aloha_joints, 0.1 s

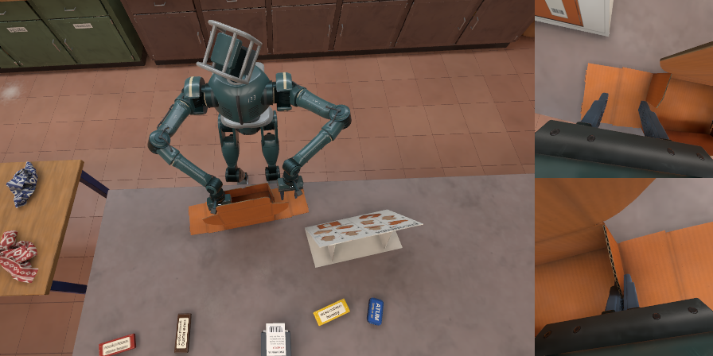R joints 102 24 -122 89 -98 51 61, 566 -104 24, 36 6 -93, 15 -99 -1, 3. L joints 111 47 -116 103 -88 67 62, 512 219 110, 25 -4 -97, 12 -99 7, 54. Torso joints 423. Base. Camera 1012 161 1414, -42 -3 -91, 2 100 -4
[1.945, 0.817, -2.024, 1.793, -1.544, 1.167, 1.083, 0.49, 1.775, 0.416, -2.128, 1.545, -1.703, 0.896, 1.073, 0.02, 0.423, 0.000, 0.000, 0.000]

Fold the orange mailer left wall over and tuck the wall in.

[1.891, 0.950, -2.062, 1.823, -1.652, 1.078, 1.028, 0.49, 1.758, 0.422, -2.154, 1.564, -1.780, 0.851, 1.128, 0.00, 0.422, 0.000, 0.000, 0.000]
